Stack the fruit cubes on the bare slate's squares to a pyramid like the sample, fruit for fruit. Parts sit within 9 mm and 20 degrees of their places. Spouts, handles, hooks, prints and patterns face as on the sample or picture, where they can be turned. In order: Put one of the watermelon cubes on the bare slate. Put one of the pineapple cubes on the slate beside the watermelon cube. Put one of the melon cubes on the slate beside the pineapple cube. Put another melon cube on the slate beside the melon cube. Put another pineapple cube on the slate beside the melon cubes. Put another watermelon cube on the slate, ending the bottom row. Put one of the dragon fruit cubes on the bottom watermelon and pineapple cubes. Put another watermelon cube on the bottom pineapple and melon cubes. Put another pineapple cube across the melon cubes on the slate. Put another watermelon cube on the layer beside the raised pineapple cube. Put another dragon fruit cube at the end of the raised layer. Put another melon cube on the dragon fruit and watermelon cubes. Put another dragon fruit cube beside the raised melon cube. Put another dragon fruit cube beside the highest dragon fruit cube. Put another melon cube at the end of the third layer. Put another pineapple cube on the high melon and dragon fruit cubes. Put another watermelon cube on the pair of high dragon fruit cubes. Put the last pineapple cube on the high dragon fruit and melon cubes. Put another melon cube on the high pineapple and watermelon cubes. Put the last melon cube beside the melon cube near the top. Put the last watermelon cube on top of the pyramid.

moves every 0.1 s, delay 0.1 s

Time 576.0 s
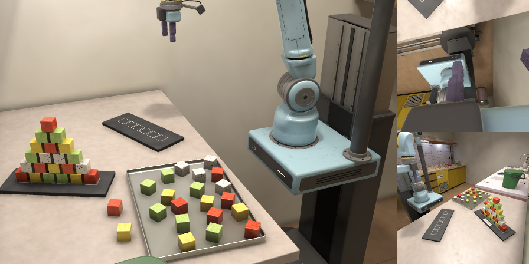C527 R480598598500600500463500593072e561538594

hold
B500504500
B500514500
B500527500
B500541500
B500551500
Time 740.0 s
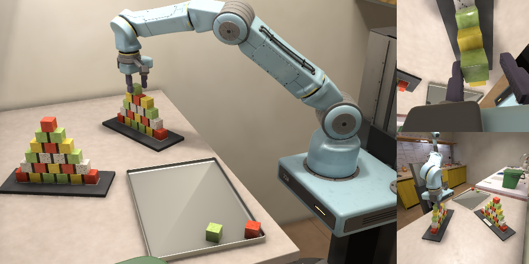C527 R448633580500600500567500574047e524571552

hold
hold
R500495499
R499489497
R500481490500499500500
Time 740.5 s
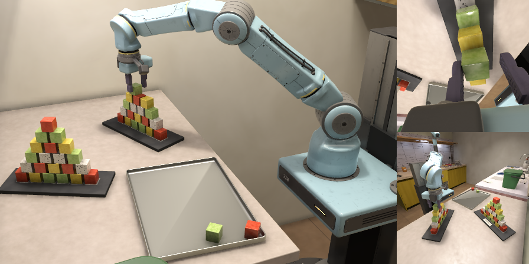C527 R448632580500600500567500574047e524571552

R502477482500498500500
R510482468500497500500
R516492456500497500500
R520500450500496500500
R521505451500496500500
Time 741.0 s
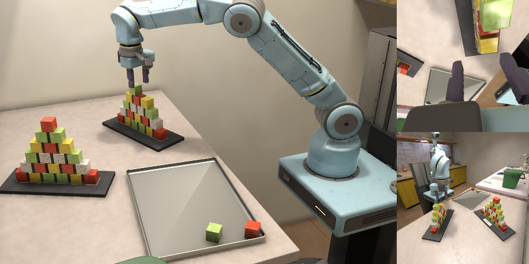C527 R452624564500600500564500577047e530565545

R521507452500496500500
R522509451500496500500e521487474
R522510452500497499500
R522510452500497499500
R521511452500496500500
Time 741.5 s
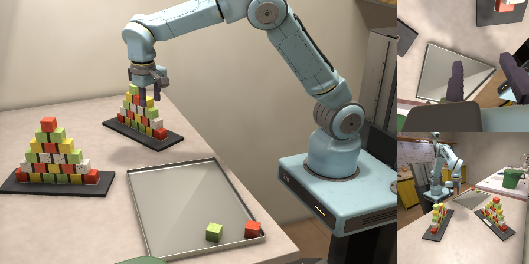C527 R464629537500600500558500581047e542556531

R522512452500496500500
R522512452500496500500
R521511452500496500500
R521512453500496500500
R521512453500496500500
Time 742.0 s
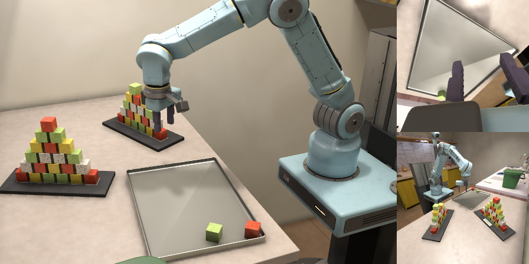C527 R476635511500600500552500585047e550553521

R522512453500496500500
R522513453500496499500
R522513452499496499500
R522513452499497500500
R522513453500497500500
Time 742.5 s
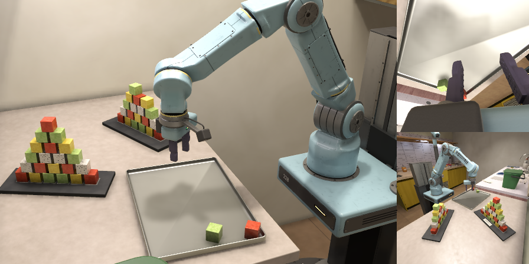C527 R488642485500600500546500589047e556553511

R522514453500496500500
R521514453500496500500
R522513453500496500500
R522514452500496500500
R521514454500496500500
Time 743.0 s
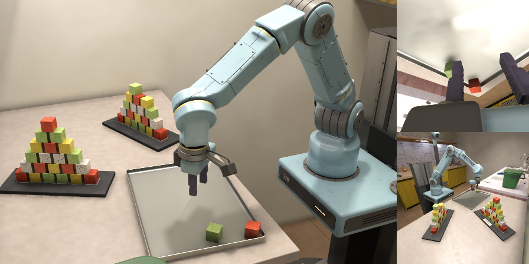C527 R500649459500600500539500592047e559557499

R518513460500496500500
R515512469500496500500
R510510480499497500500
R505508489499498500500
R501504496
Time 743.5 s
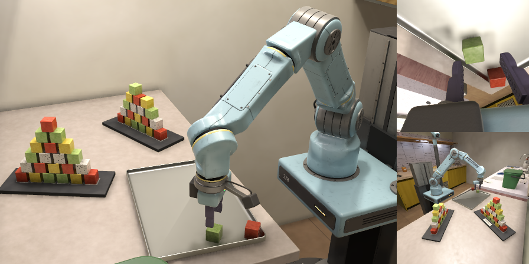C527 R508656443500600500534500594047e562563489

hold
R500500500
hold
R500501500
R500506500
R500512500
R500515501
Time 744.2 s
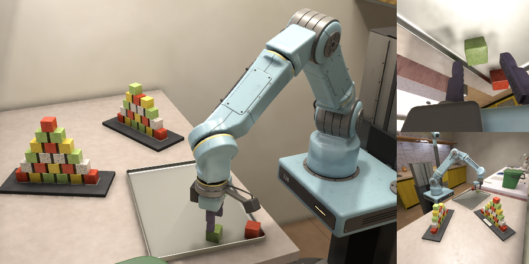C527 R508658442500600500533500594047e561564488

R500514502
R501511503
R501508503
hold
hold
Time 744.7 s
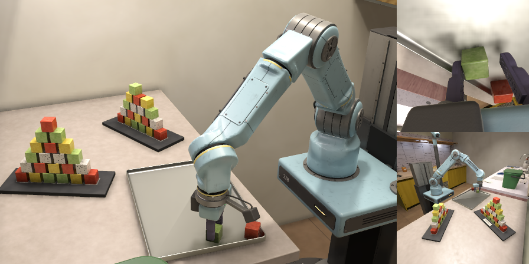C527 R508664443500600500533500594047e560566486

R500500500500500500483
hold
hold
hold
hold
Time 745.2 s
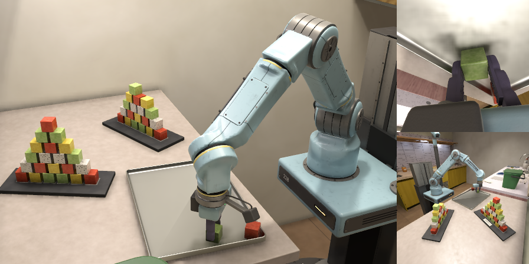C527 R508664443500600500533500594030e560566486

hold
R500495500
R500489502
R497481509500501500500
R492475518500502500500
R486475532500503500500
R482478542500504500500
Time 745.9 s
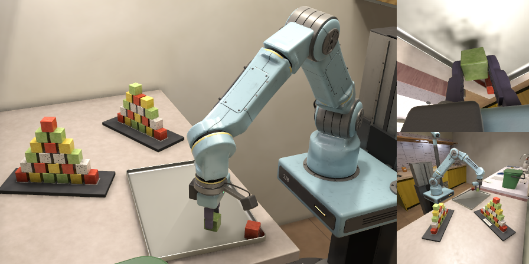C527 R507657447500600500534500594030e561562491

R481481547500504500500
R481483548500504500500
R480485549500504500500
R479486549500504500500
R480487549501504500500
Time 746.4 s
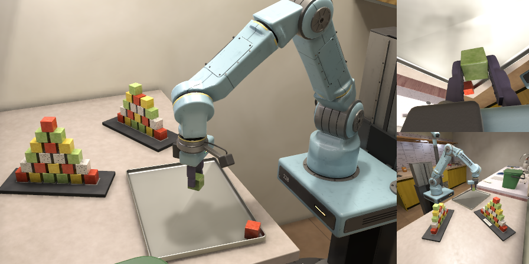C527 R496647472500600499541501591030e559554505

R480487549501504500500
R480487548500504500500
R480487549500505500500
R479488549500505500500
R479488549500504500500
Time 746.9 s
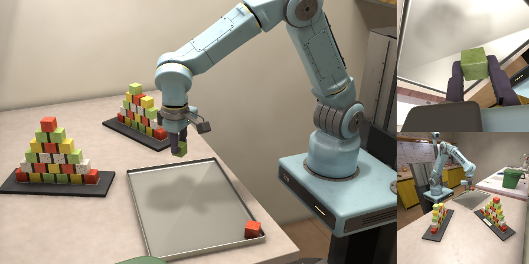C527 R485640498500600500548500588030e556551517

R480488550500504500500
R480488549500504500500
R480488548501504500500
R479488550501504500500
R480489549500504500500
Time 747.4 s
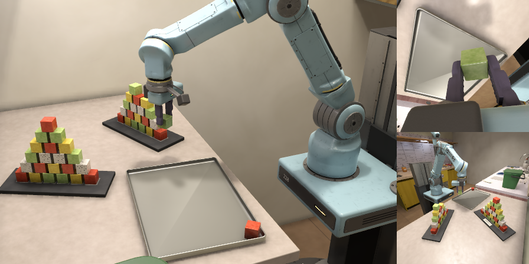C527 R474633525500600500555500584030e550551527

R479489549500504500500
R479489549500504500500
R480489550500504500500
R480490550500504500500
R480491548500504501500
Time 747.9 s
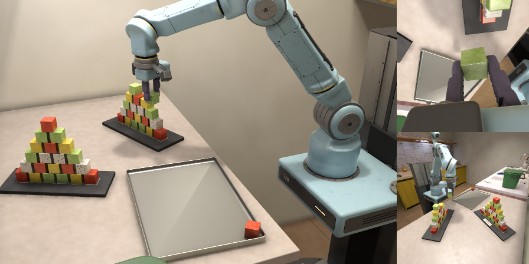C527 R463627552500600500561500579030e541556537

R482492542500504501500
R486494534501504500500
R491499522501503500500
R494503512500502500500
R497502505
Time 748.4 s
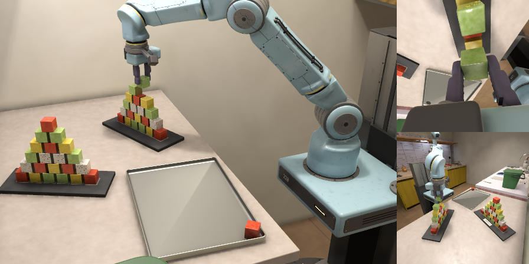C527 R455624572500600500566500575030e532563547

R499501502500501500500
hold
hold
R500507499
R500514499
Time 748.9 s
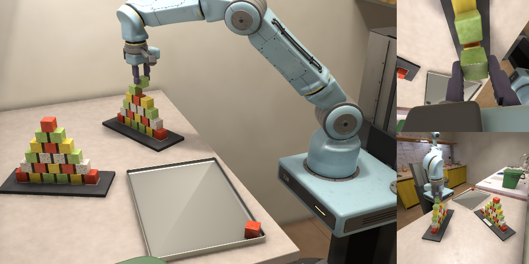C527 R454624574500600500568500574030e531564548

R500518500
R500517500e497503495
R500512500
R500507499500500500516
hold
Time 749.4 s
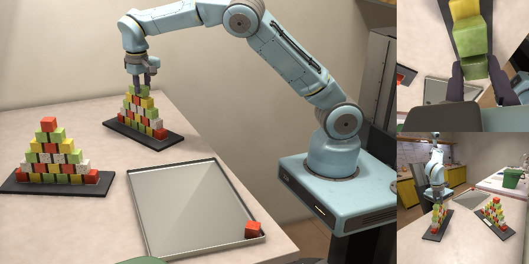C527 R454632574500600500567500574030e530565546

R500501500
hold
hold
hold
R500495499
R499489497
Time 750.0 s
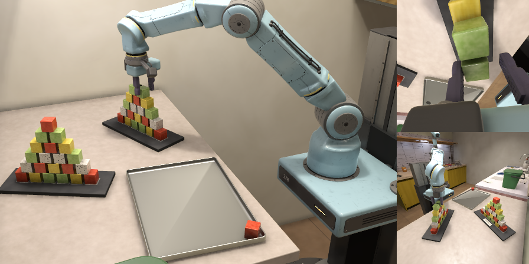C527 R454633574500600500568500574046e530565546

R501481491500499500500
R504477482500498500500
R513482469500497500500
R521493458500496500500
R525501454500496500500
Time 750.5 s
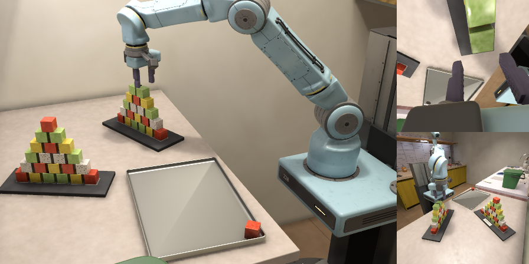C527 R456624566500600500566500576046e534561543

R526505454500496500500
R527508454500496500500
R527509455500496500500
R527510455500496500500
R527510455500496500500
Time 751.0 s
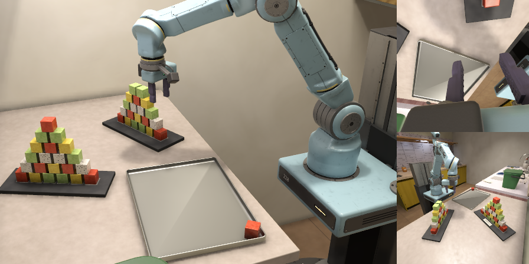C527 R471627541499600500560500580046e549551532

R526511455500496499500
R526511455500496499500
R527512456500496500500
R527512456499496500500
R527512455499496500500
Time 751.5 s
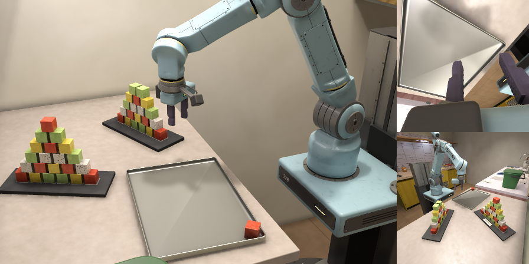C527 R485633516500600501553500585046e559547525

R526513455500496500500
R527512456500495500500
R527513456500495499500
R527512456500496500500
R527513455500496500500
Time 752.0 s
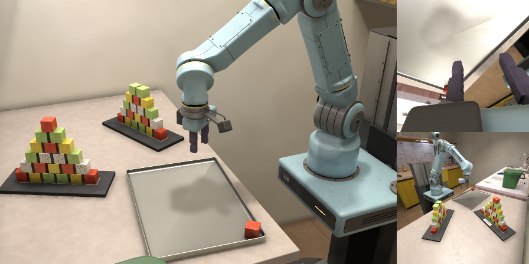C527 R500640492500600500546500589046e566546517

R527513456500496500500
R527514456500496500500
R527514455500496500500
R527514455500496500500
R527514456500496499500
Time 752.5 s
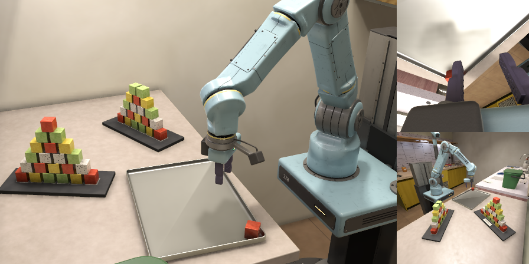C527 R515647468499600500539500592046e570549507

R526514457499496500500
R522514463499496500500
R519512470500496500500
R512510481500496500500
R506508490500497500500
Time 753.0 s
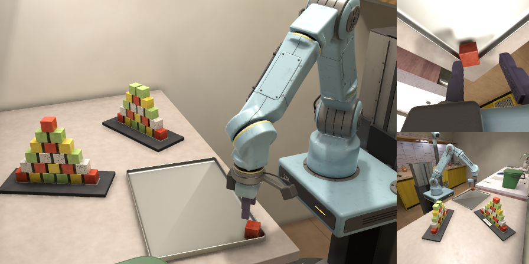C527 R528654447500600500533500595046e572554495

R502505496
hold
hold
hold
R500505501
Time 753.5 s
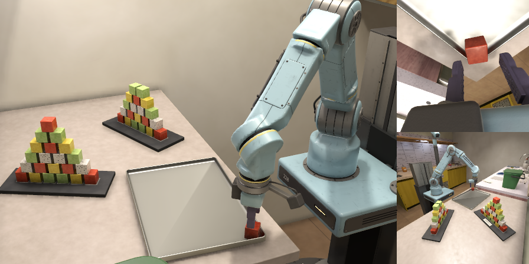C527 R529657444500600500530500595046e572556493

R500511501
R500515501
R500514502
R500511503
R501507503
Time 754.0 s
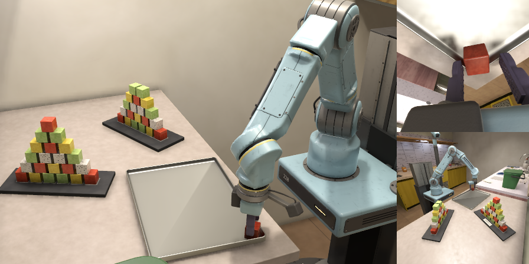C527 R529663445500600500530500595046e571558491

R501503501
R500501500
R500500500500501500483
R500500500
hold
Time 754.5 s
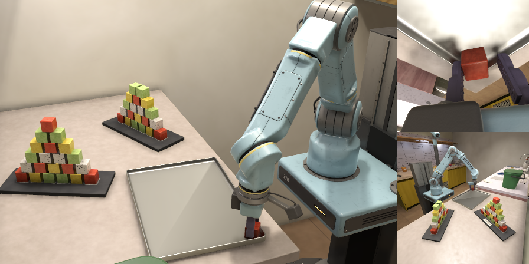C527 R530664445500600500531500595039e571558490

hold
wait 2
R500495500
R499489502
R495481509
R489476518500502500500
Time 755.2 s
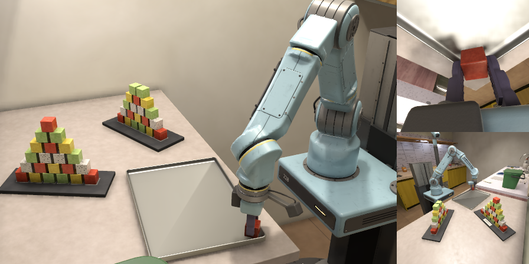C527 R529662446500600500531500595030e571557491

R482474529500503500500
R477476538500504500500
R474480544500504500500
R474482545500504500500
R473483545500504500500
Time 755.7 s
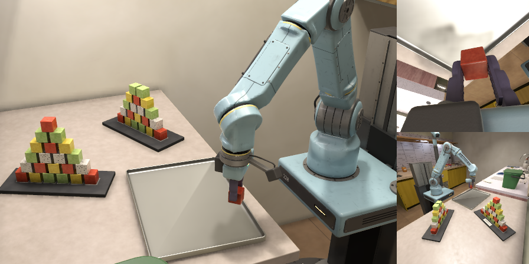C527 R520649462500600500536500593030e571550504

R472484546500504500500
R473485545500504500500
R473485545500504500500
R472485546500504500500
R473486546501504500500
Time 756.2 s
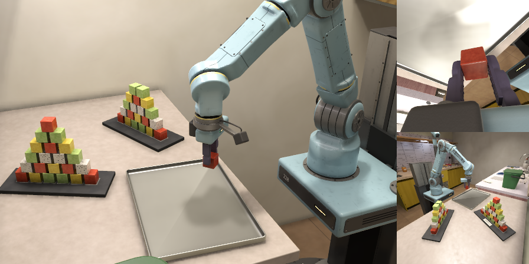C527 R505641487500600499543501590030e568546517

R473487545501504500500
R473486545500504500500
R472486546500504500500
R473487546500504500500e487503509
R473487545500504500500
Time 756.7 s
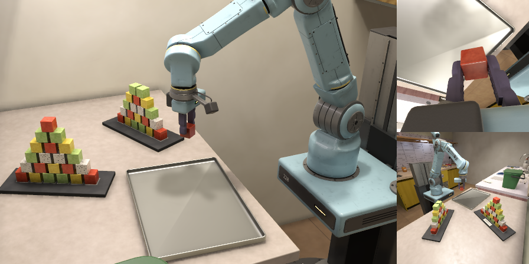C527 R490633512500600500550500587030e562546525

R473487545500504500500
R472486547500504500500
R472487546500504500500
R473487545501504501500
R473487546501504501500
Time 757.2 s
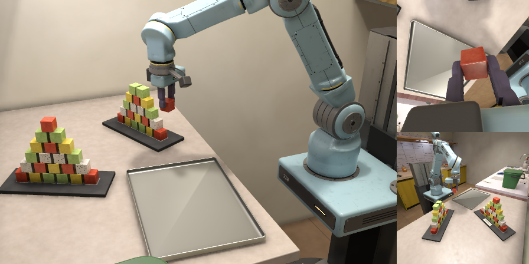C527 R475626536500600499556500583030e553549531

R473487546500504500500
R472488546500504500500
R472488546500504500500
R473488544500505500500
R476491540500505501500
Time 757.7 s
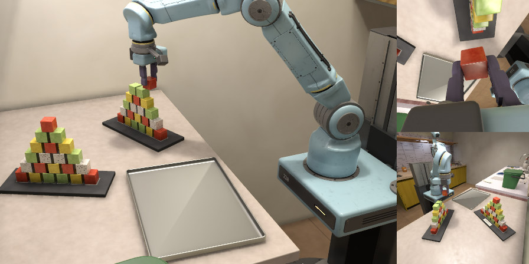C527 R460619561500600500562500579030e539557541

R481495532500504501500
R487498521500503500500
R492502511500502500500
R497502504
hold
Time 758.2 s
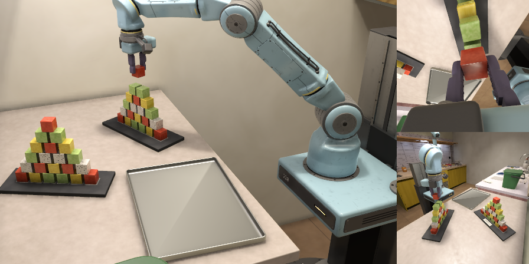C527 R451617576500600500567500574030e528566550

hold
hold
hold
R500506500
R500513501
R500517501
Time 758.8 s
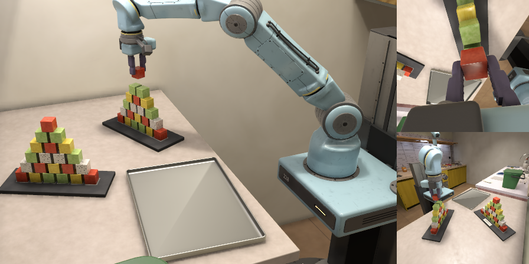C527 R451618577500600500567500574030e528566550

R500516501
R500512500
R500508500500501500517
hold
hold
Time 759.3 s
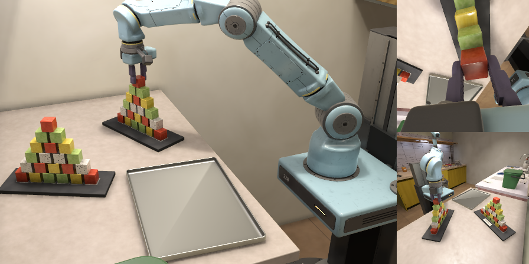C527 R451625577500600500568500573033e528567550

hold
hold
hold
R499496499
R499491498
R499483497
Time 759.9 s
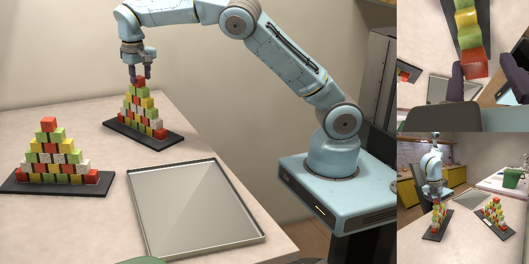C527 R451624577500600500568500573047e528567549

R502476496
R510469495
R519467494
R522472494
R520480495
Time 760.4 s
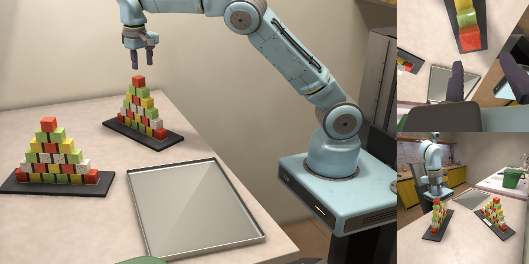C527 R455611575500600500568500573047e533562549

R513492497
R507501499
R502504499
hold
hold
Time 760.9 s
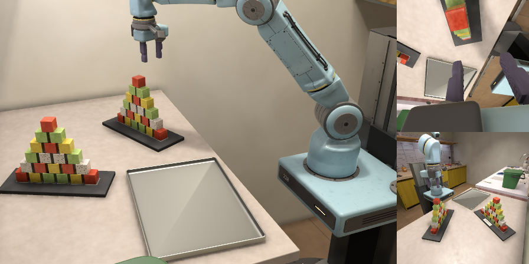C527 R461607573500600500568500573047e539557547

hold
hold
hold
hold
hold
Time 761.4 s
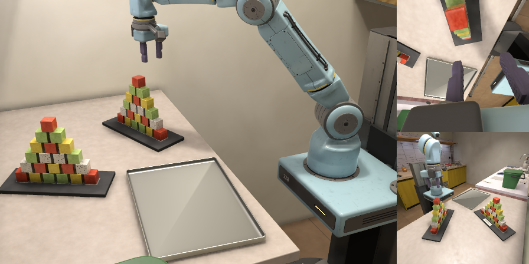C527 R461607573500600500568500573047e539557547

hold
hold
hold
hold
hold
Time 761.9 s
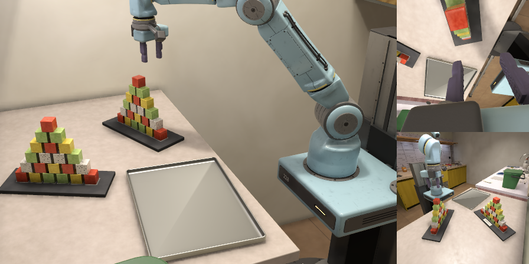C527 R461607573500600500568500573047e539557547

done
